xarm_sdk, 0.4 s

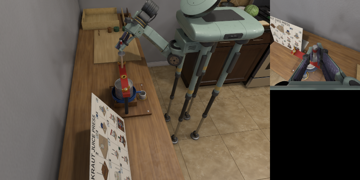R 655 243 392, 67 32 -67, 44 -90 1, 11. Base. Camera 709 1066 907, -11 -69 -71, -99 15 1
arm.set_servo_cartesian([655.0, 243.1, 392.2, 179.3, -47.9, 26.8])
arm.set_gripper_position(75)
base.move(0.0, 0.0, 0.0)

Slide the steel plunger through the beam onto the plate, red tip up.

arm.set_servo_cartesian([652.0, 279.9, 369.3, 179.5, -48.1, 30.5])
arm.set_gripper_position(0)
base.move(-0.1, -0.1, 0.0)
